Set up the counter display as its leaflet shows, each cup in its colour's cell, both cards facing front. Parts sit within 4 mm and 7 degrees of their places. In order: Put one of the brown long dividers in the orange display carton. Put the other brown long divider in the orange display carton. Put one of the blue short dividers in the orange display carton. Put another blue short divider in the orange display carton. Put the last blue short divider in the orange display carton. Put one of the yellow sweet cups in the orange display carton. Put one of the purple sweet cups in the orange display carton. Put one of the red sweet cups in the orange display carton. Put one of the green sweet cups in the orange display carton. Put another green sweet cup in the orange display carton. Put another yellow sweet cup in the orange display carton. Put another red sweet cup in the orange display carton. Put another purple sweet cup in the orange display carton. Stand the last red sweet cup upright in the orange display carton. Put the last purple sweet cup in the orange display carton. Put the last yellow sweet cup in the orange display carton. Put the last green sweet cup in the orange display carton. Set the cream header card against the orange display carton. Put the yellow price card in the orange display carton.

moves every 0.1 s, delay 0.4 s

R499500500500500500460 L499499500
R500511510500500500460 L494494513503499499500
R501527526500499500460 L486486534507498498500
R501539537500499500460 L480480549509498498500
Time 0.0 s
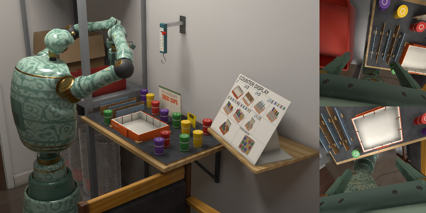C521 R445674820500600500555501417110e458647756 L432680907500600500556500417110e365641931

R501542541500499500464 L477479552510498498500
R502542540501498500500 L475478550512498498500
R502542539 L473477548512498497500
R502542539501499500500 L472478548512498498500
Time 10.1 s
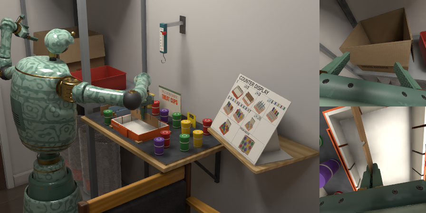C521 R477740826502600498420500440003e466686756 L293652977544540580560553440110e262701922

R500512500
R500506500
R500502500
R499501500500500500512
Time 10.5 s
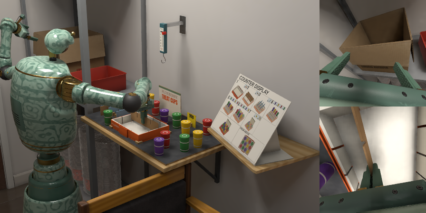C521 R477747825500600500420500440003e466690755 L293652977544540580560553440110e262701922

R499500500
hold
hold
R500497500
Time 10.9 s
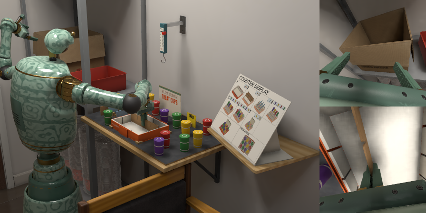C521 R478749826500600500420500440011e466691755 L293652977544540580560553440110e262701922

R500483499
R500468500
R499460503500498500500
R496462507500495500500
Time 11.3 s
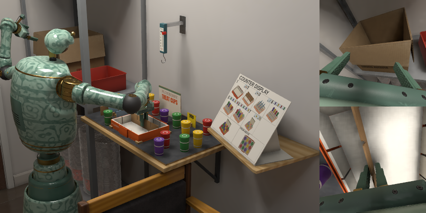C521 R477749826500600500420500440015e466690755 L293652977544540580560553440110e262701922

R490474516500489500500
R485486525500483500511
R482496530500481500500
R481500530500480500500
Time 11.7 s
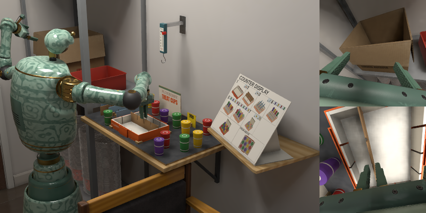C521 R477734827500600500422500437015e466683756 L293652977544540580560553440110e262701922

R481502530500480500500
R482501530500480500500
R482501530500480500500
R482501530500480500500
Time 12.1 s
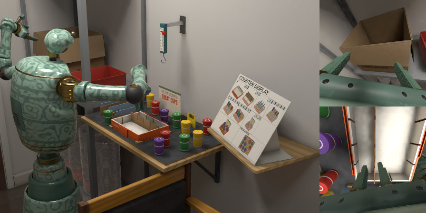C521 R470731839500600500442500419026e469681767 L293652977544540580560553440110e262701922

R482502529501481500500
R481502529501481501500
R481501530500480500500
R482501530500480500500
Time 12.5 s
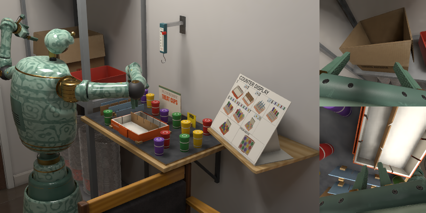C521 R462731852500600499468499405026e470680781 L293652977544540580560553440110e262701922

R482501530501480500500e493501531
R482501529501480500500e492502530
R482501529501480500500
R482502530500481500500
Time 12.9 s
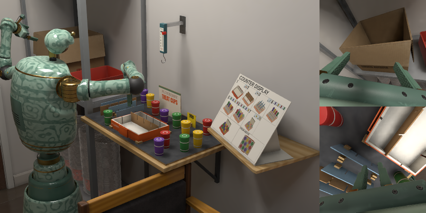C521 R455732865500600499497499400026e468679795 L293652977544540580560553440110e262701922

R482502530500481500500
R482501530501480500500
R482501529501480500500
R482501528500481500500 L500499499
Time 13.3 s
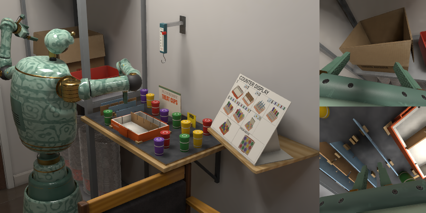C521 R447733878500600499526500403026e464679808 L293652977544540580560553440110e262701922

R486501522500486500500
R491500514501491500500
R496500506501495500500
hold
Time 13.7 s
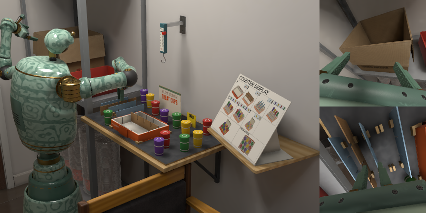C521 R440734890500600499553499415026e457677821 L293652977544540580560553440110e262701922

hold
hold
R500514500
R500528500
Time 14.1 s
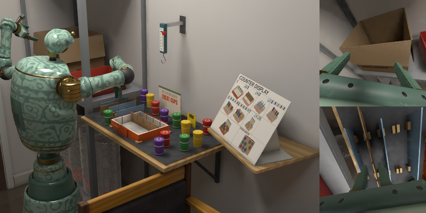C521 R437734894500600500560500420026e454677825 L293652977544540580560553440110e262701922

R500534500e500524499
R500531500
R500521499
R500511499
hold
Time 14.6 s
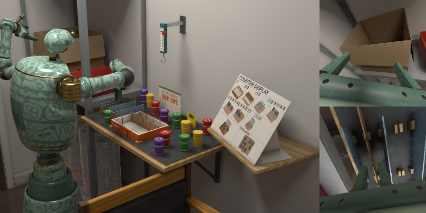C521 R437742894500600499560500420026e454683825 L293652977544540580560553440110e262701922

R500501500
R500499500500500500474
hold
hold
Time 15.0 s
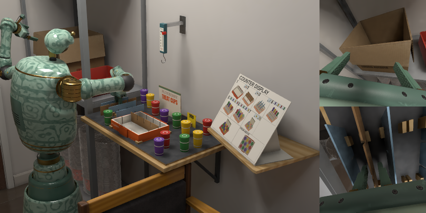C521 R437750894500600499560500420026e454687825 L293652977544540580560553440110e262701922

hold
R500497500
R500484500
R500469499
